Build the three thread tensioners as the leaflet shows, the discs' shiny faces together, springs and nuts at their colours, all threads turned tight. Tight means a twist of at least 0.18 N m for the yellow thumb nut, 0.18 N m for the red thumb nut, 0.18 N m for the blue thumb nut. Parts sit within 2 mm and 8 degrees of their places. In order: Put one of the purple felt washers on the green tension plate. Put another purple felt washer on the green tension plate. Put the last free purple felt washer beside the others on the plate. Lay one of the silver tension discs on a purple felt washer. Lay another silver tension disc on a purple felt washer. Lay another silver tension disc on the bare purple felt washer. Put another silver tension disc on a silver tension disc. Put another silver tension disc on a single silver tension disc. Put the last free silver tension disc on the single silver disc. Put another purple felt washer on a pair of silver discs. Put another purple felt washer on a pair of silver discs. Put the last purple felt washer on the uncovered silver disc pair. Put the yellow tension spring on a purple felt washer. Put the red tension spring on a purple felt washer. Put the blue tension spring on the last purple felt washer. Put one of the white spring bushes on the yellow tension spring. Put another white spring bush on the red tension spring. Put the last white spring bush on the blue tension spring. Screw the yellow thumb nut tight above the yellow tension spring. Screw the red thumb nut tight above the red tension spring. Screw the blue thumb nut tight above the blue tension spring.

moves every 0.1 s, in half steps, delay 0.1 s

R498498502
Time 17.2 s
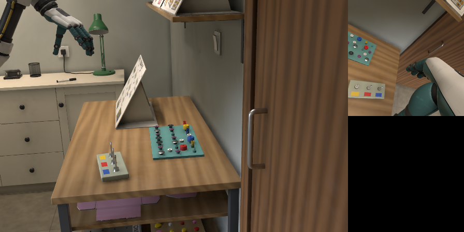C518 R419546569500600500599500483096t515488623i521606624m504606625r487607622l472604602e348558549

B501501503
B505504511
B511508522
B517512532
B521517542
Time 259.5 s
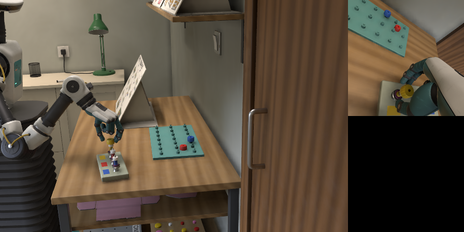C518 R438628589500600500599500486033t515524624i524569625m507575626r490541563l479539557e355633590

R493496485m499494498
R491496469
R484496464m499493498
R480496468m500494499
R468496479i499493499m500499500
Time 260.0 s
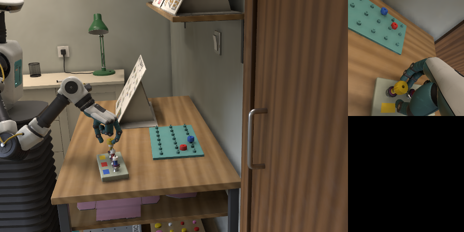C518 R437628584500600500599500486033t515524624i525575626m506569625r490541563l479539557e350630582

R458496495i499491499m500502501
R460496521i499490499m500503501
R473496544i499490499
R491498553i500496499
R506498549i501500500
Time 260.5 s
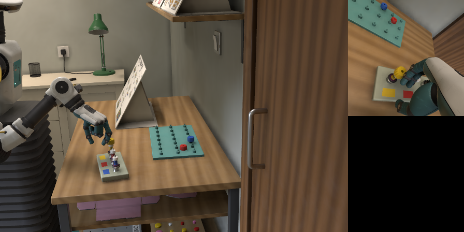C518 R428628584500600500599500485029t515524624i523566625m506570625r490541563l479539557e341627573

R516500546i501504500r500500501l500500501
R528502542
R537502522m502508502
R539502497m502509503
R527500476m501508502
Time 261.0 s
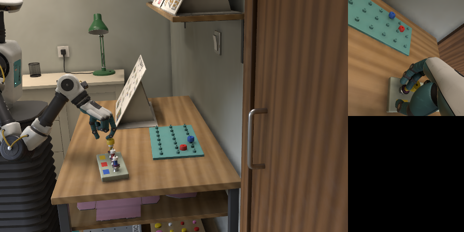C518 R433628594500600500599500486029t515524624i524569625m506566624r490540564l478539558e354636594

R512496467
R500496462m499502501
R492496461
R486496466m499497500
R479496470i499497500m499496499
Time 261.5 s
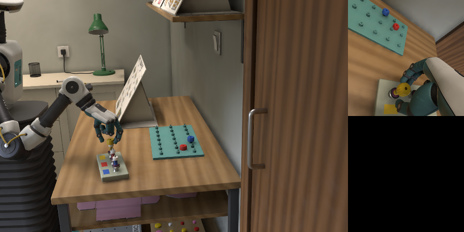C518 R437628586500600500599500486034t515524624i525572625m507574627r490540564l478539558e352631585

R467498478i498494500
R457498493i498491499
R459496519i498489498
R473496544i499490498
R492498552i500495499
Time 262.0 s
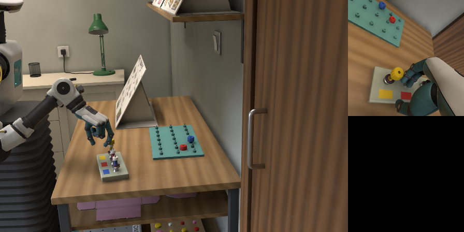C518 R429628582500600500599500485031t515524624i523569625m506571626r490540564l478539558e340625571

R506498549i501499500
R516500546i501503501
R526502543i501505501
R536502523m502509502
R539502497m502510503
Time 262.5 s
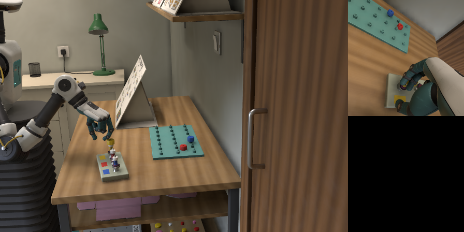C518 R431627593501600500599499485026t515524624i524567625m505563623r490540564l478539558e351636591

R530500477m501509502
R514498466
R500496462
R490496462
R487496467m499497500
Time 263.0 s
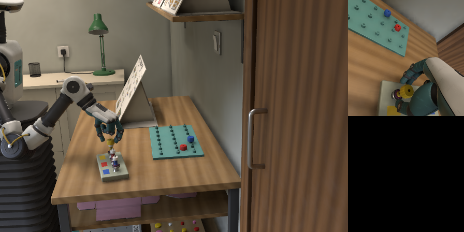C518 R437628588500600500599500486033t515524624i524570625m507575626r490540564l478539558e354633588

R479496470m499496500
R467496478i498494499m499496499
R457496493i498491499
R461496518i498488498
R472496542i500489498
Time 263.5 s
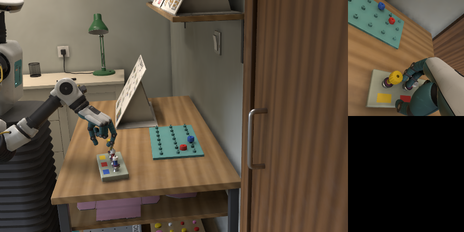C518 R432628581500600500599500485034t515524624i523575626m506570625r490540564l478539558e342625572

R491498553i501494499
R504498550i501500500r500500501
R517498548i500504501l500500501
R527502545i500505501m501504502
R537504524m502507503
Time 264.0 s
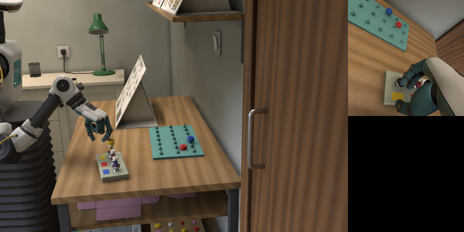C518 R429627591501600500599499485026t515524624i523566624m505564623r490540565l478539558e348634586

R538502496m502508503
R527498476m501507502
R512496470
R501496479
Rm499499500
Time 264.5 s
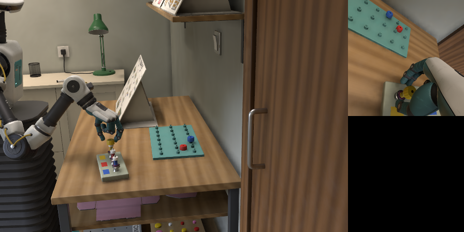C518 R438628591500600500599500486033t515524624i523570625m508574626r490540565l478539559e355634592

Rm499497499
Rm499496499
R500496500m499495499
R504498492m499494498
R508498484500494500500m499493498
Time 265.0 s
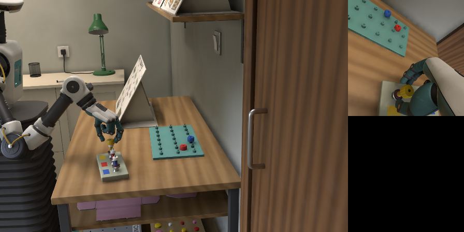C518 R438628589500600500599500486033t515524624i523570625m507574626r490540565l478539559e355633590

R507498487500462500500
R502498496500426500500
R498498501500408500500m500501500
R498494501502404499500r500500501
R500494503503404498500l501500501
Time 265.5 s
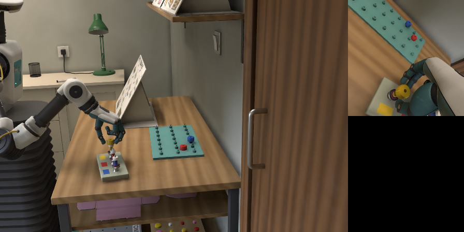C518 R439629586499600499595502530030t515524624i523570625m506568625r490540565l478539559e351624575

R500494503503410498500
R499494506502442499500
R498494504
hold
hold
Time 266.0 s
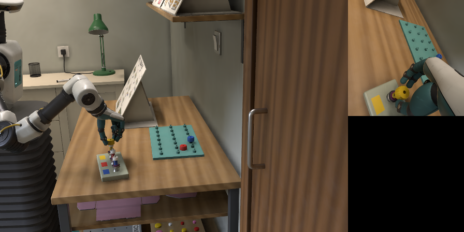C518 R439629587500600500561500579031t515524624i523570625m506569625r490541566l479539560e357617573

hold
hold
R500498503
R498498501
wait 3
Rt500504500i500496500m500496500
hold
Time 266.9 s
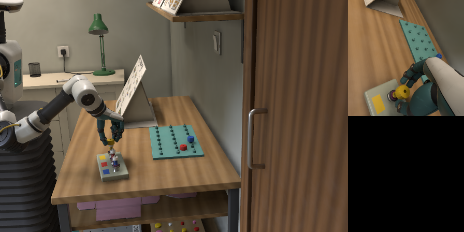C518 R439629586500600500562500579031t515524624i523570625m506569625r490541566l479539560e357617572

Ri500496500
Rt500503500i500496500m501496500
Rt500499500i500496500
Rt501500500i500499500m500501500
Rt501508498i500497499m500498499r500500499l500500499
Rt502516496i499494498m499495498r500500497l500500497
Rt502520494i499492497m500492497
Rr500500497
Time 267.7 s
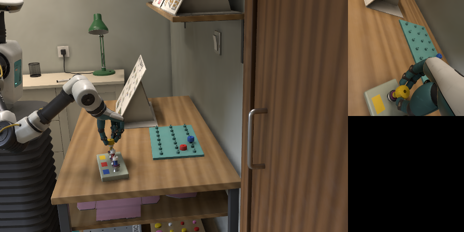C518 R439629586500600500562500579022t515528624i524565625m506565625r490541565l479539559e357617572

R500496503500518500500i498490498m500491497r500500497l501501498
R500496503500550500500t502518495i498491498l501501498
R498496501499572498500r500500497l501501498
R497496502499580498500r500500497l500500498
R500496503500584500500
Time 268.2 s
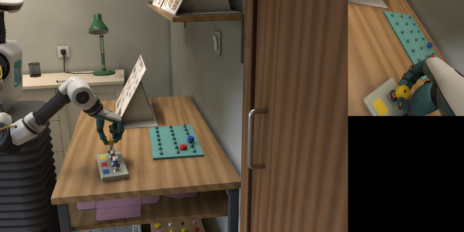C518 R439629586500600500582500557020t514529624i524564625m507565625r491540561l479540555e351619571

R500498503500582500500t505518494i499491497r499501497l500500498
R500496503500582500500
R498496501498582501500
R498496501498564501500t508519495m499490496r500501499l500501499
R497496502498534501500
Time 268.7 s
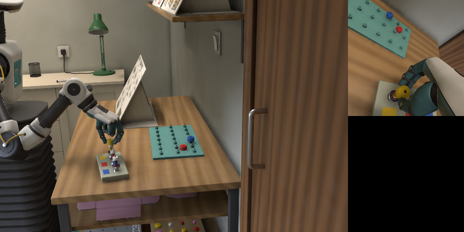C518 R439629587500600501599500485020t511529623i524563625m507565625r490541557l479540552e354632588

hold
R498496501t511518495r500501499l500501499
R498496501
Rt506509498i499496499m500495498
R498494501t499500500i500499500m500500501r500499501l500499501
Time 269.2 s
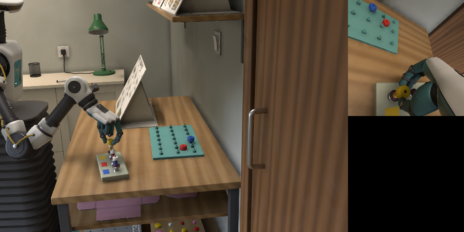C518 R439629587500600500596500471019t511530624i525563625m506565625r490542556l478542551e357634595

Rt499498500i500502500m500502500
Rt499496500i500504500m500504500
R498496501500480500500t502495500i500507500m500506499r500499502l500500501
R498496501500444500500t503495500i499507500m500504500r500500504l501499504
R497496500500418500500t504497500i499504500r500499504l501499503
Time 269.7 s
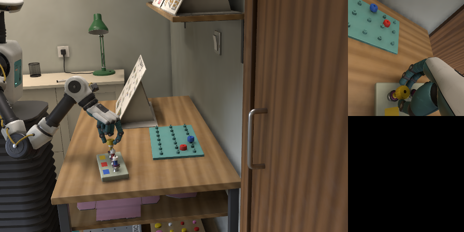C518 R439629587500600500597500476028t510525624i525567625m506569625r490541557l478541552e357634592

R497498500500404500500t503499500
R498498504502398499500r500500504l500500502
R500496503502392499500
R500494503503398498500r500500504
R500494503503434498500l500500502
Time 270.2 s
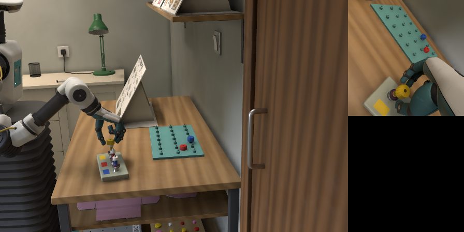C518 R439629586499600499582501558034t514522624i524571625m506571625r490541563l478540556e352620572

hold
R497496502
hold
Rl501499501
hold
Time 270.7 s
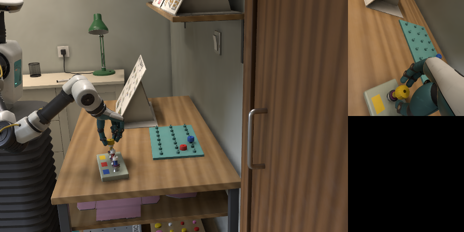C518 R439629586500600500562500579034t514522624i524571625m506571625r490540566l478540558e356617572

Rt501504500i500496500m500495500
hold
Rt501504500i500496500m500495500
Rt500503500i500496500m500494500
Rt500503500i500496500m500495500
Rt500499500i500496500m500499499
Ri500495500m500500499
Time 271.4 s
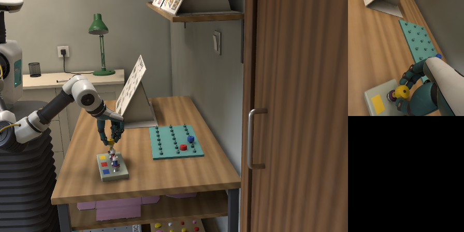C518 R439629586500600500562500579023t515526624i524565625m506564626r490540566l479539559e356617572

Rt500505499i499498499m500496498
Rt501512497i499495498m500492497r500500498l500500498
Rt501515497i499494498m499491498r500500497
R498496501500518500500l501500497
R497496502500550500500r500500497
R497496502500572500500m500493497r500500497l501501498
R498496501500580500500m500492496l500500498
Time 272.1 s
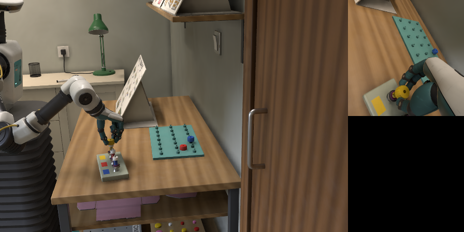C518 R439629587500600500574500567020t513528624i524563625m506563626r490540563l479539556e353618571

R498498501500582500500t506514496i498494498m500490495r500500497l500500498
R498498501498582501500t508516495i498493498m499488495l500500498
R498496501498582501500t510518495m499487495r500500497l500501498
R498496501498582501500l500501498
R497496502498566501500t512518495r499501498
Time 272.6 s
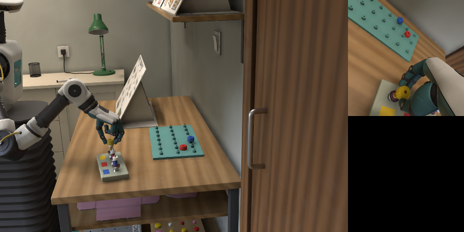C518 R439629587500600501600500501019t509529623i524562625m506564626r491540559l479540553e352629582

R497496505498534501500t513518495i498492497m500490496l500501499
hold
Rt515518495m500488495r500501499l500501499
hold
Rt507509498i499496499m499493498
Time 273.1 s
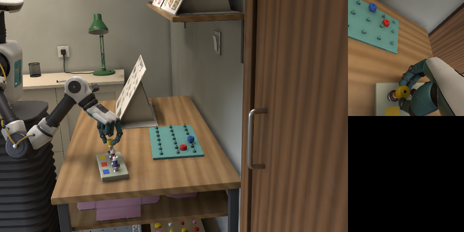C518 R439629587500600500596500471019t511529624i525562625m507564626r490541557l478541551e357634595

R497494502t499500500i500499500m499500500r500499501l500500501
Rt499498500i500502500m500502500
R498494501t499496500i500504500m500504500
R498486501t501491500i500509500m500509499r500500502l501499502
R498472501t503493500i500510500m500509499r500500504l501498503
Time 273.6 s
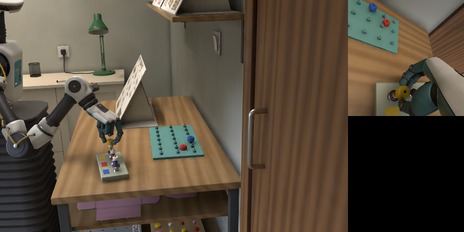C518 R439628587499600500596501471025t510526624i525566625m506568626r490540558l478541552e358634595

R506460488499496498500t504495500i499506500m500505499r500499504l500500503
R516460465499490498500t504499500r500500506l500500503
R527472441500484500500m500499500r500500504l500500503
R535488422500484500500r500501503
R540502412502486499500r500500502l500500502
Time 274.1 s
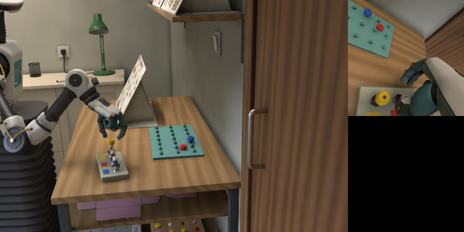C518 R443621577499600500598501479038t514520624i524573625m506574625r490540564l478540557e360627586

R544510410502486499500l500500501
R542516414499486498500
R542522414499486498500l500499501
R539528413499486498500
R539532413499486498500
